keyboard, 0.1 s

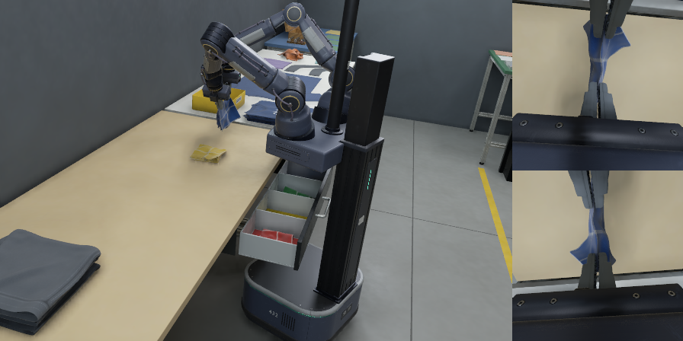R -81 647 2179, 1 100 4, -96 0 29, 4. L -106 672 2103, 16 84 52, 96 0 -29, 2. Base. Camera 1633, 3 42 91, 100 -8 0

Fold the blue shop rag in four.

R> r2 w1 i2 l1 x4 L> d1 f1 w2 i2 l1 x2
